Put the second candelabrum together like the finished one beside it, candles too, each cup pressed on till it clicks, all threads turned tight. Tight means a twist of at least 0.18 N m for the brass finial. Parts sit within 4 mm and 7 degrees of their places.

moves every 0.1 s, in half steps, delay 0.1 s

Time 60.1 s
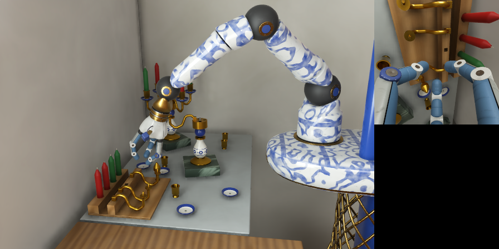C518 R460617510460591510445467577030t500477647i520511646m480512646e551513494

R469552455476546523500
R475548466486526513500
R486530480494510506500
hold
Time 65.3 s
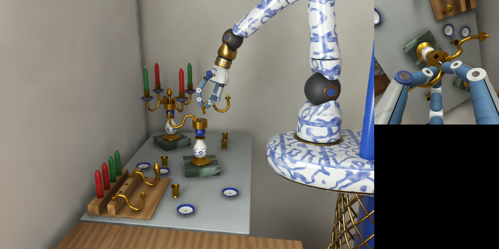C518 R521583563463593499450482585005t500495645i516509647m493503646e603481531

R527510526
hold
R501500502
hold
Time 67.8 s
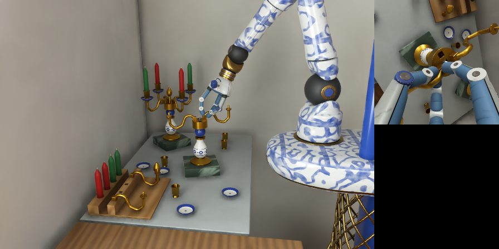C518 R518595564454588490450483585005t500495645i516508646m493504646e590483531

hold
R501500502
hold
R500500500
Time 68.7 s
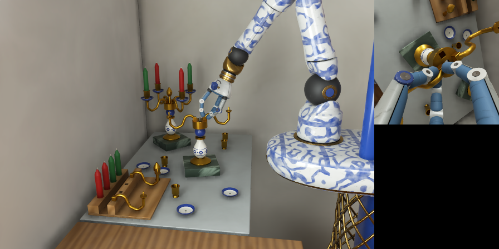C518 R518596564454588490450483585005t500495645i516509646m493504647e589483531

R500500500i493496497m506500498
Rt500501499i498499499m502500499
Rt500499500i501500500m499500500
Rt500498500i501501500m499501500
Rt500498500i502501500m498501500
Rt500498500i503502500m498502500
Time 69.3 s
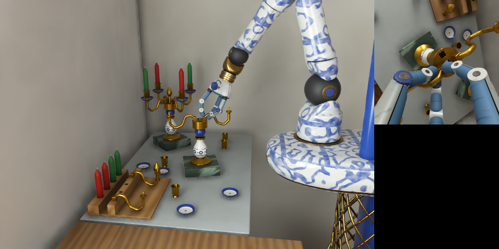C518 R518596564454588490450483585008t500493645i517509646m491504647e589483531

Rt500493500i506504500m494504499
Rt500486501i510506500m488508499
Rt500487501i506504500m490507499
Ri502501500m494504500
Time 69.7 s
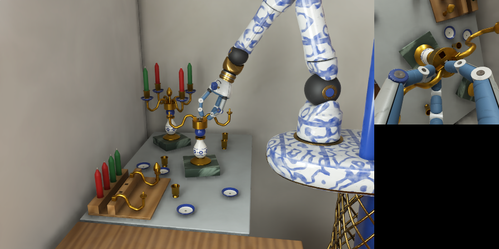C518 R518596564454589490450483585026t500483646i524513646m483509646e589483531

Ri498499501m499501501
Ri497498501
Ri496498500
Rt500499501
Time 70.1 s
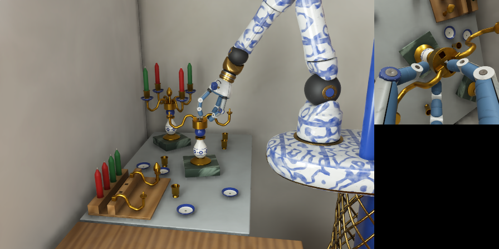C518 R518596564455589490450483585032t500478646i523513647m480512647e589483531

R500496500
R500472500
R498448497
R489442485503494501500
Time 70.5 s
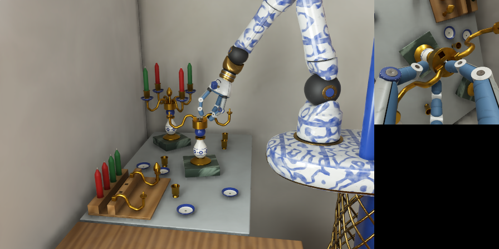C518 R518592564454589491450483585031t500477647i521512647m480511647e594482531

R474452471508486502500
R455474450521464504500
R443494434534442506500
R442506432542428508500
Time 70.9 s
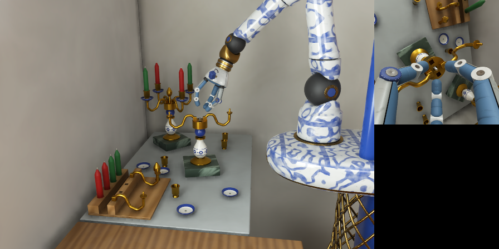C518 R511584557454589492436474572031t500477647i521512647m480511647e597482529

R448514438544424509500
R451518443546422508500
R453522444545422506500
R454524446545422506500
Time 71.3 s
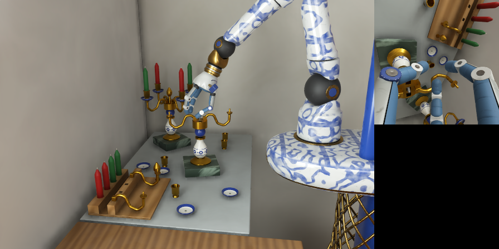C518 R500588544454589495412455517031t500477647i521512647m480511647e589483525

R453524447545422506500
R453526447545424506500
R454528446544424504500
R455528447546424503500
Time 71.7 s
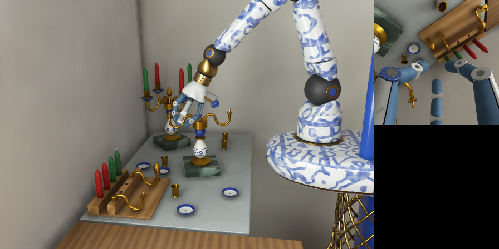C518 R490593533453588498422457454031t500477647i521512647m480511647e580486521

R455530447546422503500
R454530446546424503500
R455532447548424502500
R455534447547424501500
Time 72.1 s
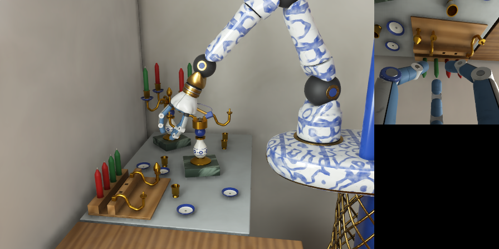C518 R480600522452588501463481409030t500477647i521512647m480511647e570491516

R455534447547424501500
R456534449546424499500
R456534449547424498500
R457536451547426498500e460540456
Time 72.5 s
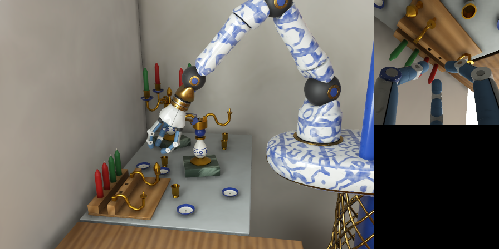C518 R471607511452588504518514403030t500477647i521512647m480511647e561498509

R456536449547424498500e462544455
R456536449547424498500
R456538449547424498500
R452544445546426496500
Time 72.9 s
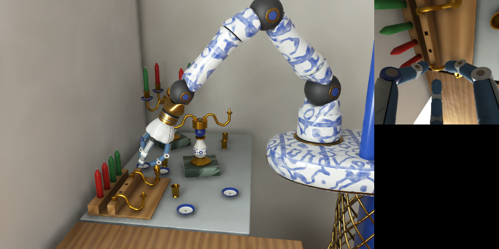C518 R462615500451587508565542437030t500477647i521512647m480511647e552508501

R450548441544432495500
R455550450530454496500
R465544460516476500500
R481526479505490501500
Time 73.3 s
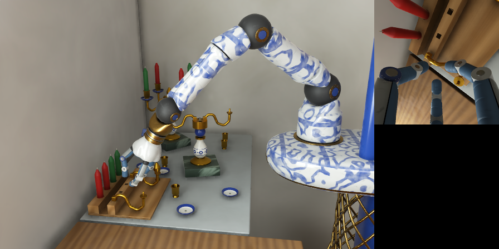C518 R452625489451586511584550481030t500477647i521512647m480511647e544521496

hold
hold
hold
R492514510
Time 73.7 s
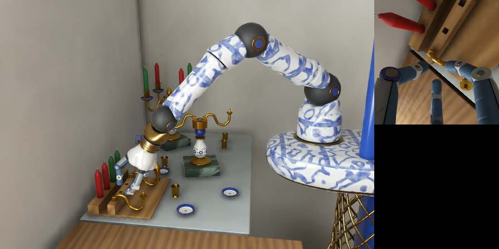C518 R450627488450586510584551484030t500477647i521512647m480511647e544522495

R481528518498502501500
R472540519
R469540511
R475532505
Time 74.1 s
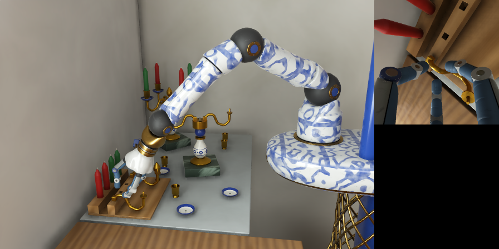C518 R446633490450586510584551483030t500477647i521512647m480511647e539529497

R482520506
R492510502
R498504501
hold
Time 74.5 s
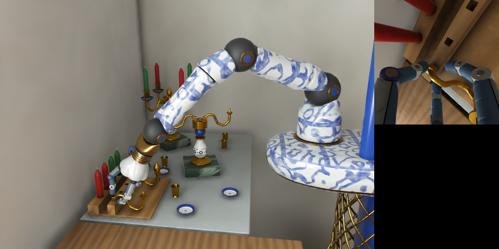C518 R443637491450586510584551483030t500477647i521512647m480511647e537532497

hold
R499498498t500506500i496498500m505497500
hold
R499500498t500506500i496498500m505497500
Rt500506500i496497500m505497500
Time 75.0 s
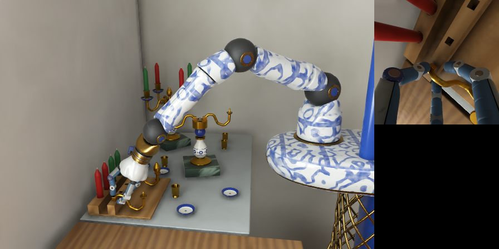C518 R443637491450586510584551483022t500482647i518510647m484509647e537532497

Rt500501499i496497500m505497499
Rt500500499i496497500m505497500
Ri495498500m505497500
Ri495498500m504497500
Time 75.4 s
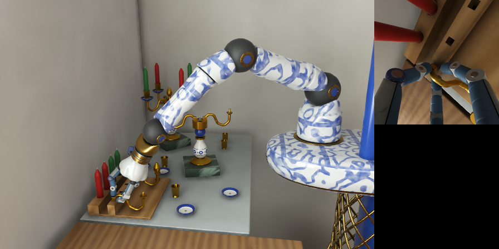C518 R443637491450586510584551483014t500482647i513507647m489506647e537532497

Ri495498500m505497500
Ri495497500m501499500
Ri495497500
Ri495497500m500500499
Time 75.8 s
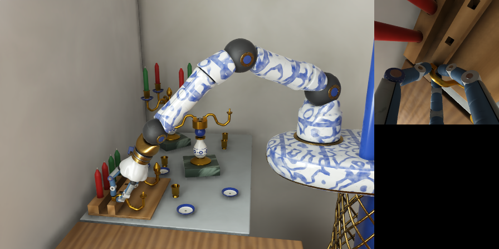C518 R443637491450586510584551483009t500482647i508505647m491505648e537532497

Rt500503499i497498498m506496497
R500498500t500507497i494496495m511494494
R500484500t500508497i494496495m512493494
R500468500i495497496m510494495
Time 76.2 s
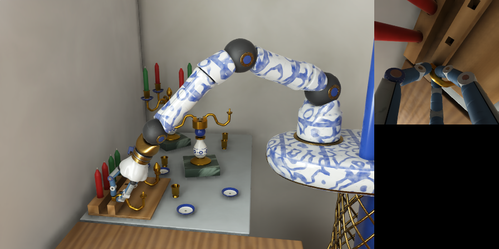C518 R443637491450586510584551483004t500483646i504503645m493505647e537532497

R503454501m508493495
R506446503t500504498i497498497m505494496
R524432521499510498500i496498497m505493496
R547422540501520497500t500505498i495497497m506493495
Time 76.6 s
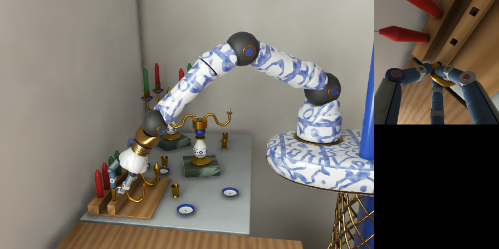C518 R443627491449586510584552482004t500483646i505503645m494505647e541523500

R567418556500536496500t500506498m507492495e556424493
R578420566499550494500i494496497e561428490
R583422570498558492500e561436497
R586426575498558492500t500506497e559442505
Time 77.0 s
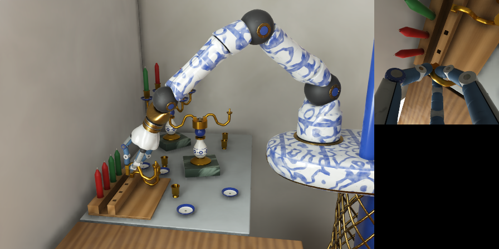C518 R457611504456587522577549459004t500483647i505503645m494505647e553508499

R589432578495558491500m508492494e557446511
R589436578496560493500e553450515
R590438579496560493500e552456521
R591442581496558493500
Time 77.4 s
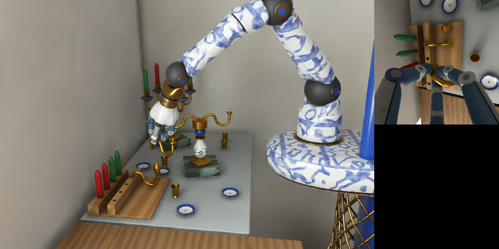C518 R476597520471589534555545430004t500483646i505502645m494505647e565497502

R594446582494558494500
R595452583494558494500
R594462586495556496500
R592472583495548496500i495498497m507491494
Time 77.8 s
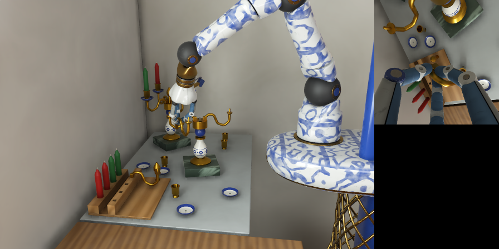C518 R496587537488592538524540411004t500483646i505502645m494505647e576489510

R577490569498532497500
R554504549499516498500
R529508525501506497500
hold
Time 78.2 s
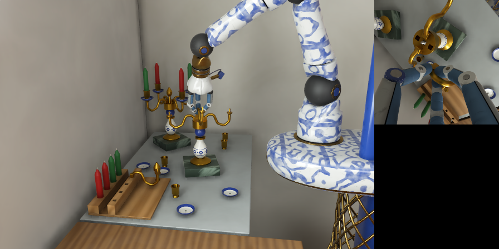C518 R510585549496593538506538408004t500483646i505502645m494504647e582486515

hold
hold
R503500521493514495500
R504502539486526492500
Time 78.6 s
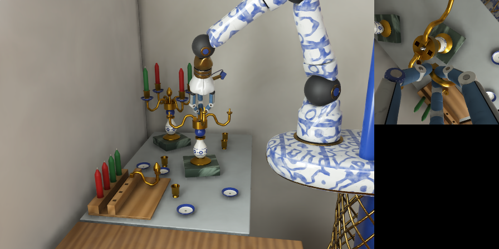C518 R511586549498593538506538408004t500483646i505503645m494504647e581486515

R503508540493520495500
R502516527504508500500
R501516513507502500500
R500516507504500500500
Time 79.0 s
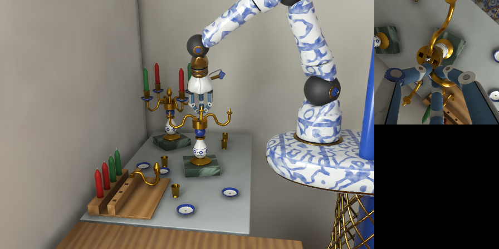C518 R512588557505593535496536407004t500483646i505503645m493504647e576488515

R500518504
R501518502
R500510500
hold
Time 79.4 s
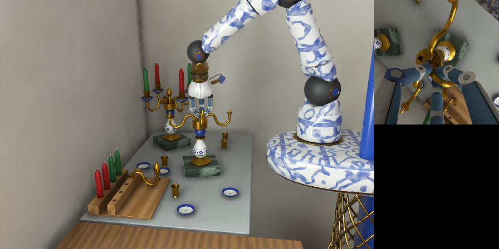C518 R512592557505593537496537407004t500483646i505503645m494504647e574489515

hold
hold
R499506498501502502500
R499514498503504501500t501507497i496498498m506491495e489508485
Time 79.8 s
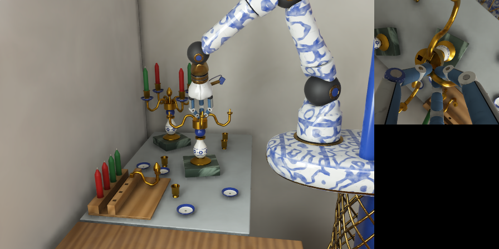C518 R512592557505593537496537407004t500483646i505503645m494504647e574489515

R499518498e486508485
R499518498500502500500
hold
hold
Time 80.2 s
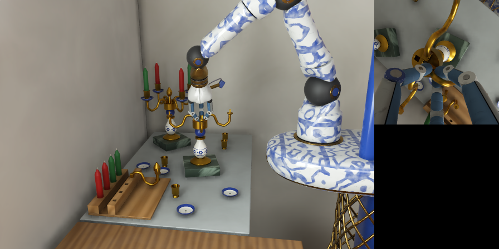C518 R511596557506592538494538408004t500483646i505503645m494504647e571491512

hold
R501502502t501505498i497498498m505493496
Rt500502500i499499500m502497499
Rt500499500i501500500m499500500
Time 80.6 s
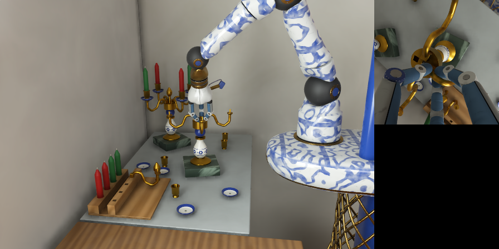C518 R511595557505592538494538408004t500483646i505503646m493505647e571491512

Rt500498500i501501500m499500500
Rt500497500i502501499m498500499
Rt500496500m498500499
Rt500493501i506504500m493503499
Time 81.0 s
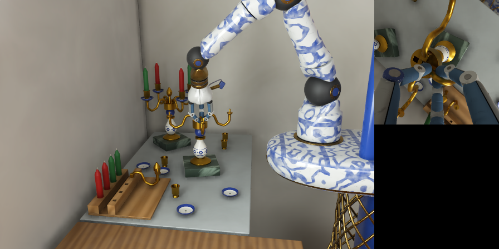C518 R511596557505593538494538408008t500481645i507504645m491506647e571491512

Rt500488501i512507501m486507499
Rt500488501i512507501m488506500
Rt500491500m493503500
Rt500496501
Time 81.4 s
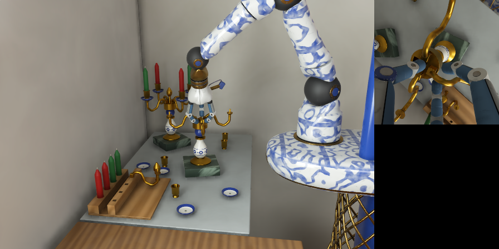C518 R511596557506593537494538408035t500469646i518511646m480512646e571491513

Rt500504500
Rt500507500m501500500
Rt500508500
R500496500t500506500
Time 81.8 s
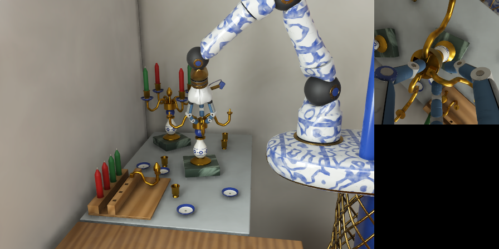C518 R511596557505593537494538408033t500473647i520511646m480512646e571491513

R500474500t500505499
R497450499t500504499
R490442494498496501500t500501500
R473452486498488501500
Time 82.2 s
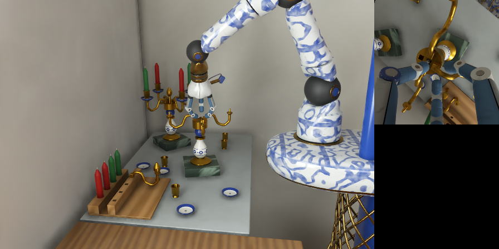C518 R511587557505593537495537407029t500478646i520511646m480512646e576489514

R444482472496468500500t500499500
R419514460492448502500
R407544452491432505500
R407562452492422507500
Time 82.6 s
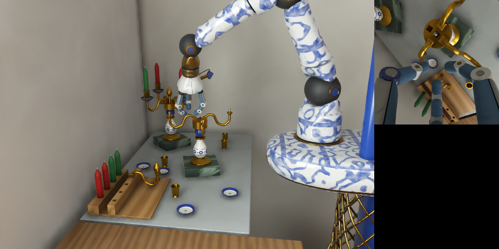C518 R495589549492594532525533409030t500477646i520511646m480512646e571491514

R411574455496418509500
R412580456501418513500
R416584456506418518500
R419586457508418518500
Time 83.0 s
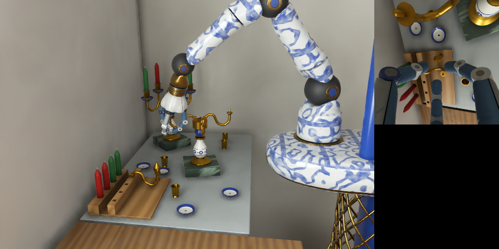C518 R476605539470593522569536437030t500477646i520511646m480512646e560497517

R420590459514422520500
R425590463517430520500
R444580468512450516500
R462562478506474510500
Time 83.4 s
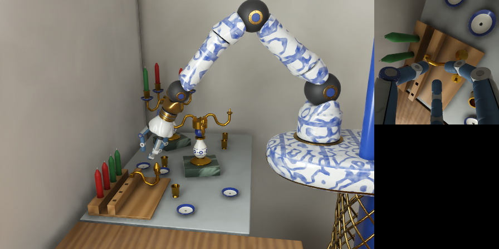C518 R461623532452587512585549479030t500477646i520511646m480512646e547509520

R481534488501490506500
hold
R500500500
hold
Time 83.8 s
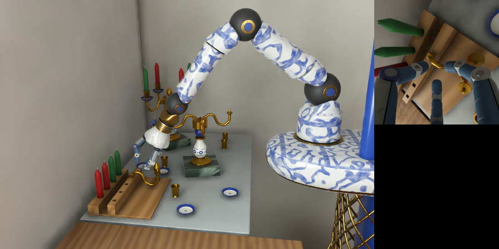C518 R458627530450586510584551483030t500477646i520511646m480512646e544512519

R496504500
R483526503
R469546506
R466552508
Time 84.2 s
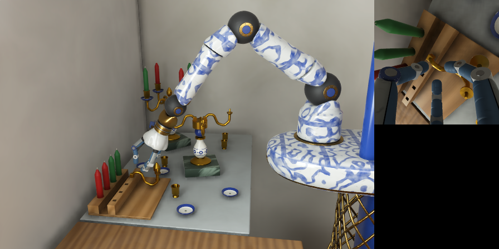C518 R455632530450586510584551484030t500477646i520511646m480512646e540517519

R472540507500500500500
R484520505
hold
hold
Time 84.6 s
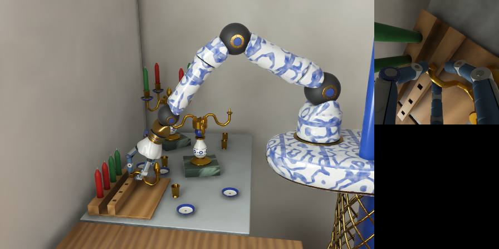C518 R451637532450586510584551484030t500477646i520511646m480512646e537523521

hold
R499500498t500504500i496498500m503498500
R501502497
R501502497t500504500m503498500
Rt500504500i496498500m503498500
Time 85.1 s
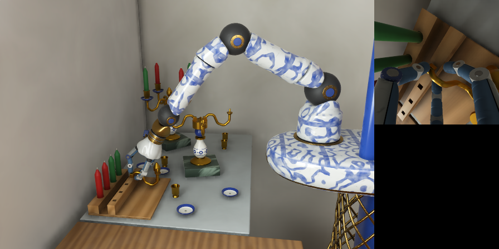C518 R451638531450586510584551484024t500480646i517510646m483510646e536523520

Rt500505500i496498500m503498500
Rt500499500i496498500m503498500
Ri496498500m504498500
Rt500499499i496497500m504498500
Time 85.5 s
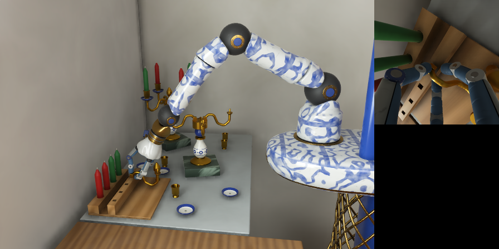C518 R451637531450586510584551484017t500481647i513508646m486508646e536523520

Ri496497500m504498500
Ri496497500m504498500
Ri496498500m504498500
Ri496498500m504497500
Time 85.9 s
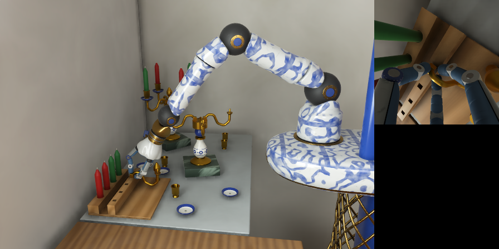C518 R451638531450586510584551484011t500480646i508505647m490506646e536523520

Ri496498500m504497500
R500496500m504497500
R500484500t500501499i497499498m503498498
R500470500t500505498i493496495m507496495
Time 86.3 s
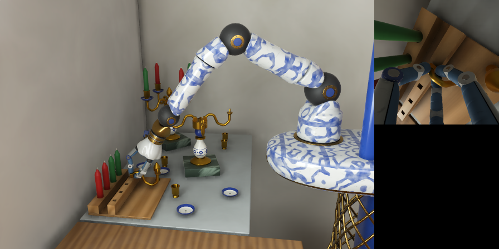C518 R451637531450586510584551484007t500480646i506503647m492504648e537522520

R500456500
R501448502500502500500m507496496
R510432508499518498500t500504499i493496496m507495496
R517420513499538498500
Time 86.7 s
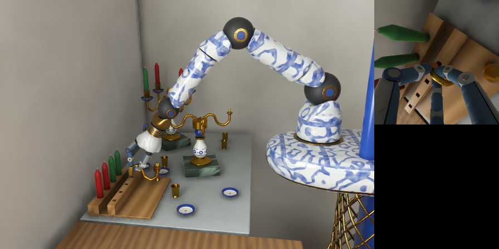C518 R451628531450586511584551482004t500482645i505503646m494504646e541515520

R522424515500558496500m507495495
R525436515500572496500t500505498
R524444518498578497500e517504425
R524450518498578497500
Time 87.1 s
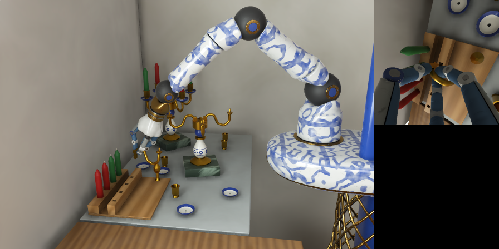C518 R456613535460587529570549448004t500482646i504503646m494504646e547511507

R524454518498578497500
R525454523498580497500
R526456524499580498500
R526456524499580498500
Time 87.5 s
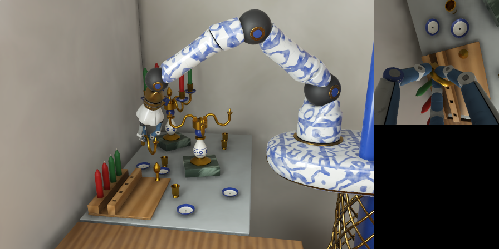C518 R462603540483588544531547418004t500482646i504503646m494504646e546515501

R526458524498580497500
R528458528496580498500
R528458528497578499500
R529458530497578499500
